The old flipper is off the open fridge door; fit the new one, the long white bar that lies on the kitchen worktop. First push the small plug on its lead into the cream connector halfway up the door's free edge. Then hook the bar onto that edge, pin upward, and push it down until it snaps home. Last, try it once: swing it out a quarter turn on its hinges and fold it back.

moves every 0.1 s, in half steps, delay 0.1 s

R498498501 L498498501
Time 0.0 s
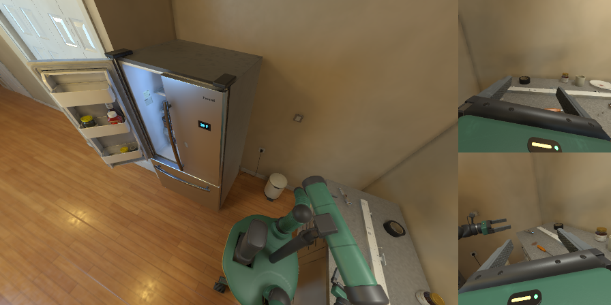C547 R675737268572509569570494428110e555723189 L706745362595509472470522407110e609695325

R498492501 L498492501
R498478501e500482500 L498480501e500482500
R498462501e502464499 L498462501e501464502
R498450501e499452503 L500450500e499454498
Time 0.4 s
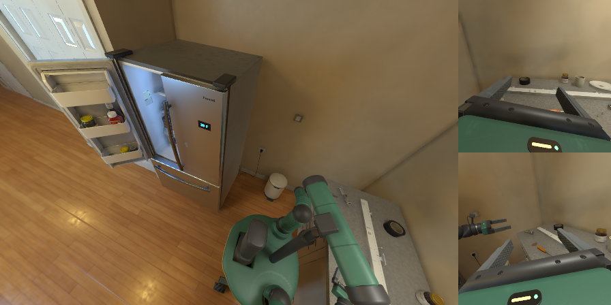C547 R675733268572509569570494428110e555719190 L706741362595509471470522407110e609691325

R498446501e496448509 L500446500e497458495
R500448500e499452505 L498450501e498458497
R500454500e500458500 L499454503e500458500
R498464501e504466491 L499464503e503458505
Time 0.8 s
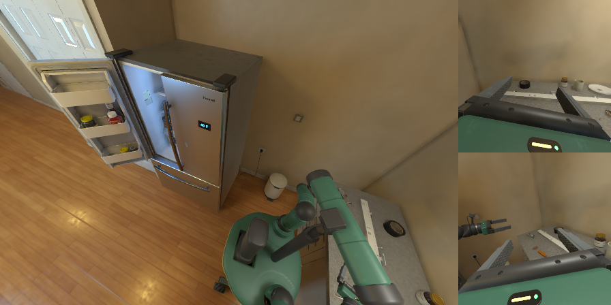C547 R675723268572509569570494428110e555711191 L706731362595509472470522407110e608685324

R498480501e505478485 L498480501e505466509
hold
L500498500
hold
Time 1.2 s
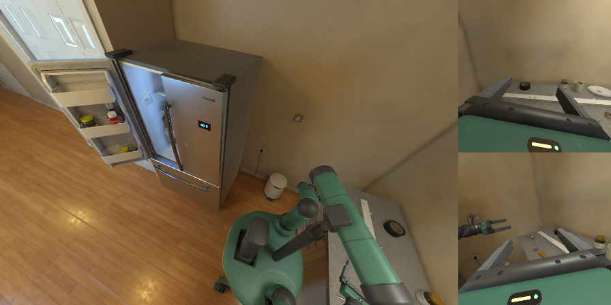C547 R675720268572509569570494428110e555706189 L706728362595509472470522407110e609678325

hold
hold
B501503502
B504509508
B508517515
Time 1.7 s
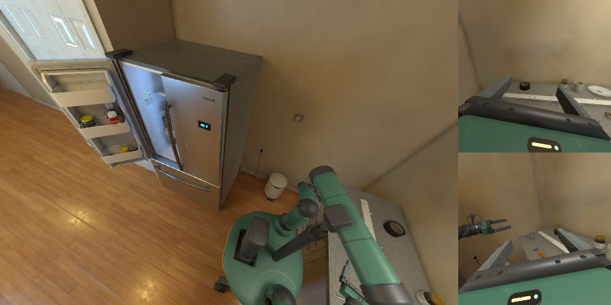C547 R675720268571509569570494429110e558706190 L706728362596509472471522407110e610678327

B511525522
B514533529
B518539535
B520545540
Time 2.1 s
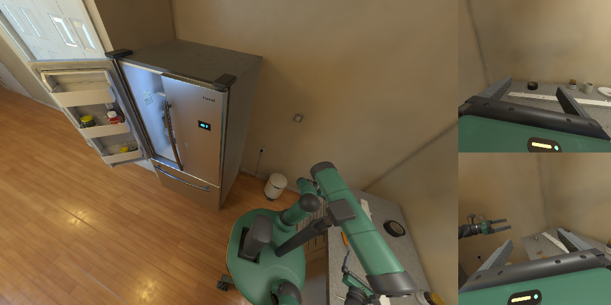C547 R684720282567509574574494433110e571706196 L709728377597509478477523405110e615678337

B522550545
B523555549
B525559552
B525561555
